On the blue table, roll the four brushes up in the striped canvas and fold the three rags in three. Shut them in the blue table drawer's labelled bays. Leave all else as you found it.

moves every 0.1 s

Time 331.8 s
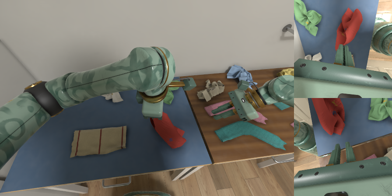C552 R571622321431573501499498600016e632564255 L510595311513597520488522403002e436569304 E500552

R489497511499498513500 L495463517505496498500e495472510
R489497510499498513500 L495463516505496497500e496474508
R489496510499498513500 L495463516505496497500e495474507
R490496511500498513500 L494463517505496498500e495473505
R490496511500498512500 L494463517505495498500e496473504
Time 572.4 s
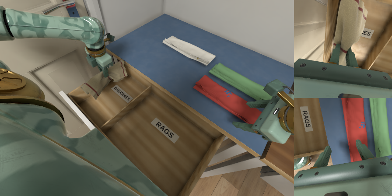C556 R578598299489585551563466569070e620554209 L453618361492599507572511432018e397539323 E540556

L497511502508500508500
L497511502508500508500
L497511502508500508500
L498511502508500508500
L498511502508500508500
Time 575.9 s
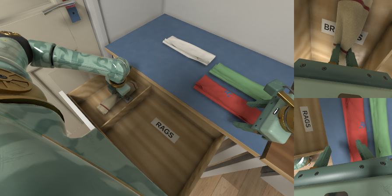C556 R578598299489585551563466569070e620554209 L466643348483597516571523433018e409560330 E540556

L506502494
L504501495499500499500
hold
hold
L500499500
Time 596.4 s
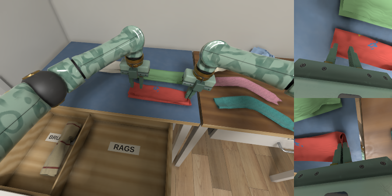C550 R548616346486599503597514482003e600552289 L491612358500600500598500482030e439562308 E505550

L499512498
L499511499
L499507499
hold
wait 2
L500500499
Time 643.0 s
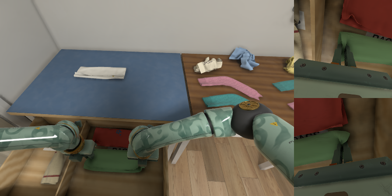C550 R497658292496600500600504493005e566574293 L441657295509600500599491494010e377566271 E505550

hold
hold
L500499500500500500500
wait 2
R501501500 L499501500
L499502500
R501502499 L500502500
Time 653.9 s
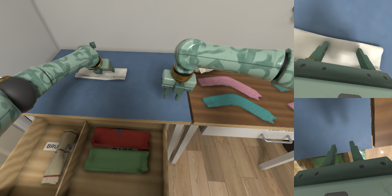C550 R527610340489599509599511491037e592545295 L445625405505581559600500491080e419564305 E505550

L506501493
L506501493
L506501493
L506501494
L506500494
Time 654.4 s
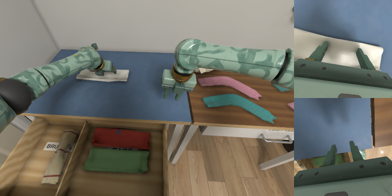C550 R527609340489599509599511491037e592545295 L448625401505581559600500491080e416565304 E505550

L504500495
hold
L501501499
hold
hold
L502500498
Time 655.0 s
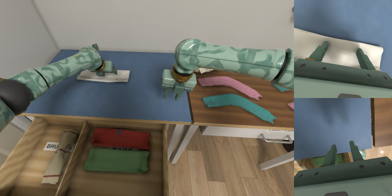C550 R527609340489599509599511491037e592545295 L449625400505581559600500491080e415565304 E505550

L503500497
L505500495
L506501493
L508501492
L509500491
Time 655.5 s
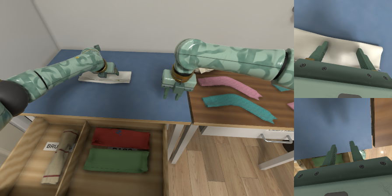C550 R527609340489599509599511491037e592545295 L452625398506581559600500491080e414565303 E505550

L510500490
L510501490
L511501490
L511501490
L510501490
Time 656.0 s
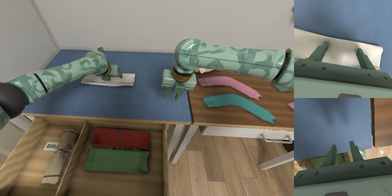C550 R527609340489599509599511491037e592545295 L457625392506581559600500491080e412566302 E505550

L510501489
L510501489
L510501490
L510501490
L511501490
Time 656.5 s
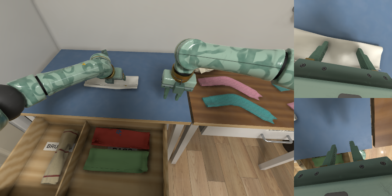C550 R527609340489599509599511491037e592545295 L463625387506581559600500491080e411567301 E505550

L510501489
L511501489
L510501490500500500500
L511501490
L511501490
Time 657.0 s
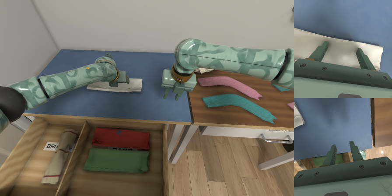C550 R527609340489599509599511491037e592545295 L467625382505580559600500491080e412568301 E505550

L511501490
L511501490
L511501489
L510501489
L510501490
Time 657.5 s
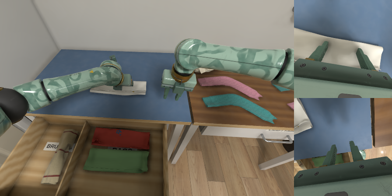C550 R527609340489599509599511491037e592545295 L473625376506580559600500491080e412569301 E505550

L511501490
L511501490
L511501490
L511501490
L511500489
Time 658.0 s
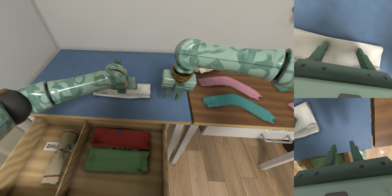C550 R527609340489599509599511491037e592545295 L479625371506580559600500491080e414571301 E505550

L511500489
L511501490
L510501490
L510501490
L511501490499500500500
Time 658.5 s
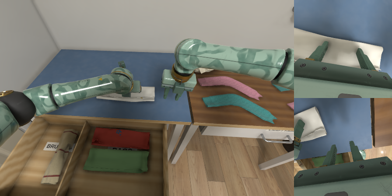C550 R527609340489599509599511491037e592545295 L484625366506581559600500491080e416572301 E505550

L511501490
L511501489
L511500489
L511501490
L511501490
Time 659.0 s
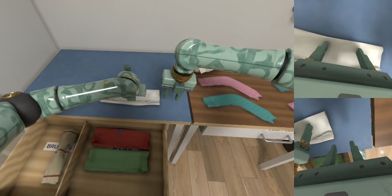C550 R527609340489599509599511491037e592545295 L490625361505581559600500491080e419574301 E505550

L510500490
L509500491
L508501492
L506501494
L504501496
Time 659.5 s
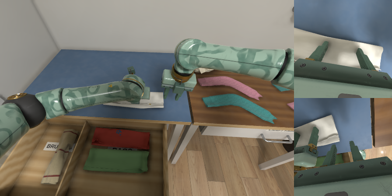C550 R527609340489599509599511491037e592545295 L493625357506581559600500491080e421575301 E505550

L502500497
hold
hold
hold
R499501502 L498494500499500500490
R498502505 L495487500497500500490
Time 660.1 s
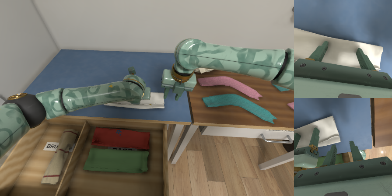C550 R527610340489599509599511491037e591545295 L494624356506581558600500491079e421575301 E505550

R496504507 L488483500493500500490
R495505508 L482483500489501499467
R494506510 L475486500487502499500
R494506511 L469491500486501498500
R494506510 L466494501485501498500
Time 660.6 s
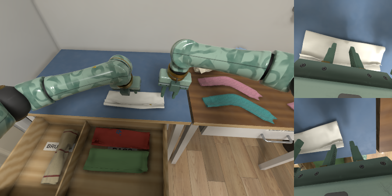C550 R525612345489599509599511491037e586547297 L484617356507590544599497489037e413568301 E505550

R494506510499500500500 L466495500485501498500
R494507510 L467497500485501499500
R495508509 L467501501485501499500
R495509509500500500500 L467505501486501498500
R494509509499500500500 L469507501487501498500
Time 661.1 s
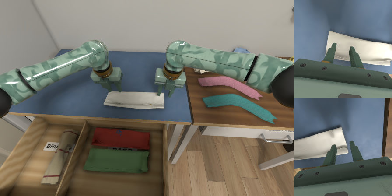C550 R521617351490599507599511491037e579550299 L465617357511598515599491489037e405564299 E505550

R495508507 L474507501489500499500
R497506504 L482504501492500499500
R499502502 L491502500496500500500
hold
hold
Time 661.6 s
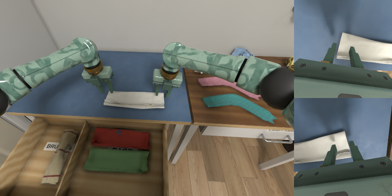C550 R520620353490599506599511491037e575552299 L456619358512599502599488490037e404563299 E505550

hold
R499501499498500499493 L502501499499500501493
R497503499496500498500 L504503499498500503500
R495506500494500497500 L505506499496500504500
R494508500493499496500 L507508499495500505500
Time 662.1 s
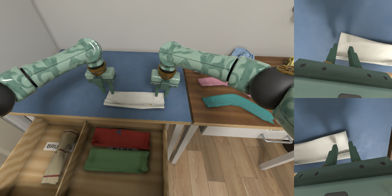C550 R519622353493600500599507491030e570553300 L458621358508600498599492491030e408563301 E505550

R493508500493499496500 L508509499495501506500
R493507499493500496500 L508508499496501506500
R494505499494500497500 L507505499497500504500
R495504499496500498500 L505503499498500503500
R498502499498500499500 L502502499499500502500
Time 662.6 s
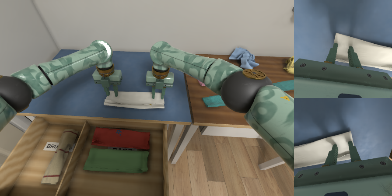C550 R516626353498599488600501491030e555555299 L461625357499600492600500490030e417563304 E505550

hold
hold
L500499499
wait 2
L500501500
hold
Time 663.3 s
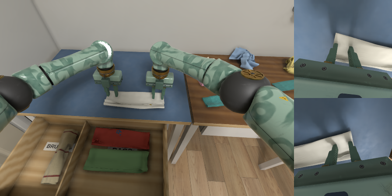C550 R516626353499599488600500491030e554555299 L461625357499600492600500490030e417564305 E505550

L500501499
L500501499
L500501499
hold
hold
R499499498
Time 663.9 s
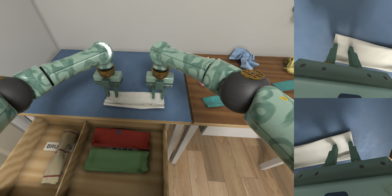C550 R516626353499599488600500491030e554555299 L461626357499600492600500490030e417564304 E505550

R499499495
R500500493
R500500491
R499500490499500499500
R499499490 L500500499
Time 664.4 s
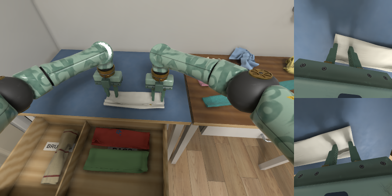C550 R515626349499599488600500491030e558555300 L461626357499600492600500490030e417564304 E505550

R499499491500500500500
R500500491501500500500
R500500491503500500500
R499500491504500500500
R500500493504500500500
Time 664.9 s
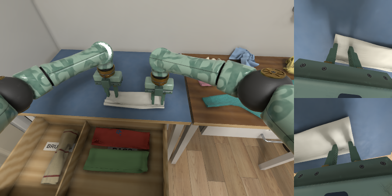C550 R515626345499600492600500491030e565555300 L461626357499600492600500490030e417564304 E505550

R500500495503500500500
hold
R500499499
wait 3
R500500499
R500501499
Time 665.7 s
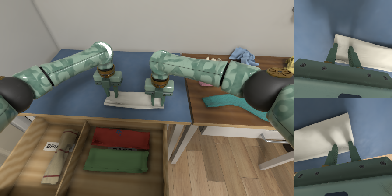C550 R515626343499600494600500491030e567555300 L461626357499600492600500490030e417564304 E505550

hold
R500501500
R500501500
R500501499
hold
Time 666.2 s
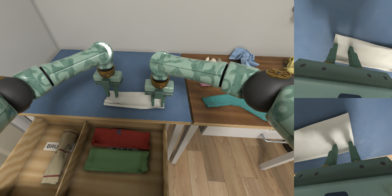C550 R515627343499600494600500491030e567555300 L461626357499600492600500490030e417564304 E505550

hold
R500501500 L500499498498500500500
L500497496496500500500
R500501499500500499500 L500497494497500500500
L500498492498500500500
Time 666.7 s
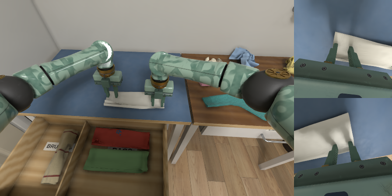C550 R515627343500600495600499491030e567555300 L461625355499599488600500490030e417563305 E505550

L499499491
L499499490
L499499490
L499499491
L499500491501500500500
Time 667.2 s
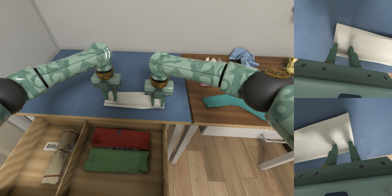C550 R515627343500600495600499491030e567555300 L461625351499599488600500490030e413564303 E505550

L499500491502500500500
L499500492503500500500
L499500492504500499500
L499500493504500499500
L500500495
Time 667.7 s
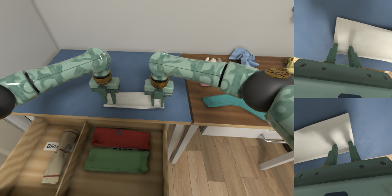C550 R515627343500600495600499491030e567555300 L460625347500600494600500490030e408564300 E505550

L500499498501500500500
L500499499
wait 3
L500500500
L500501500
L500502499
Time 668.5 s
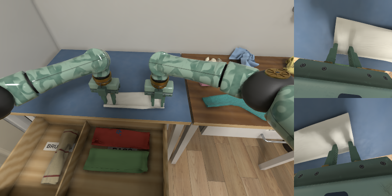C550 R515627343500600495600499491030e567555300 L460626346500600494600500490030e407565300 E505550

L500502499
hold
L500502500
hold
L500501499
R500502500
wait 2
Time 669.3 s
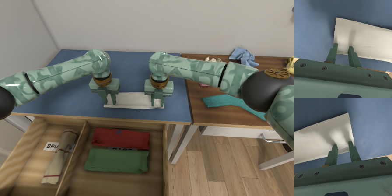C550 R515627344500600495600499491030e566555300 L460626346500600495600500490030e407565300 E505550

R500498499501500501500 L500497500
R500494499 L500493500501500499500
R501489501501501502500 L499489501
R502486502501501502500 L498486503502499498500
R504489505503500503500 L497489507502499497500
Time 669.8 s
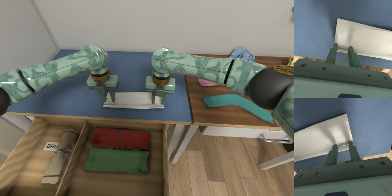C550 R515622344498600497599502490030e569553300 L460621347502600497600498491030e405563300 E505550

R506494509504500504500 L495494511502500496500
R508498512504500505500 L495498514502500495500
R509499513504500505500 L495499514502500494500
R507499510503500504500 L495499512502500495500
R505500507502500503500 L496499509502500497500
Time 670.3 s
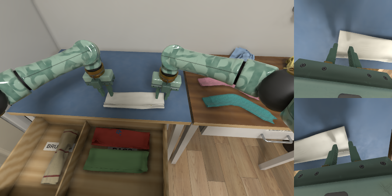C550 R519621350490599503599510490030e575554299 L457620354510599499599490491030e404563299 E505550

R503500504 L498500504
hold
R500499499501500500500 L500499500
hold
hold
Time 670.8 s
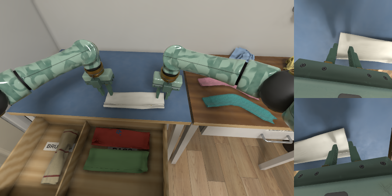C550 R520622351489599505599512491030e576554298 L457621355511599500599489491030e404564299 E505550

R500502500499500500507 L501502499500500500507
R500504500 L501505499
R500507500499499500500 L501508499
R500509500498499500500 L501509499499500499500
R500508500498500500500 L501507499
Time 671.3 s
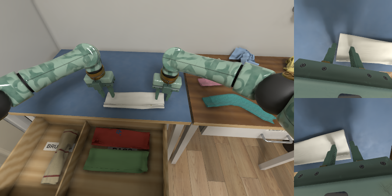C550 R520625351489599502599511491037e575556298 L457624355512599499599488491037e405565298 E505550

R500505500 L500505499
R500502499
R500500499500500500500
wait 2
R500500500 L500500499
R500501500 L500501499
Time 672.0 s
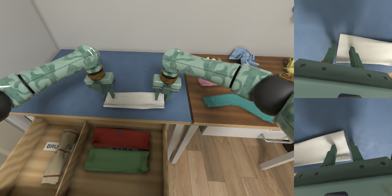C550 R520626351489599501599511491037e574557298 L457625355512599499599488491037e405566298 E505550

R500502499 L500502500
R500502499 L501502500
R500502500 L501502499
R499502500 L501502499
L500502500
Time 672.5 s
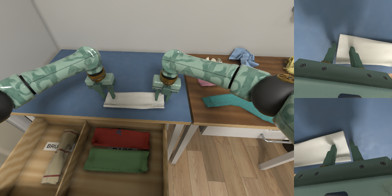C550 R520627351489599501599511491037e573558299 L457626355512599500599488491037e405567299 E505550

L501503500
R498502500 L502503499
R497502500 L503502499
R496502500 L504502499
R495502500
